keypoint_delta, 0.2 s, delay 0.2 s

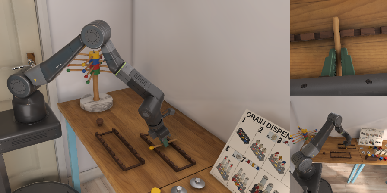R 110 776 1101, 35 91 21, 52 0 -86, 9. Camera 800, 1 44 90, 100 -2 0

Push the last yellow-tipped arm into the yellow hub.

R480449522491500504488500523
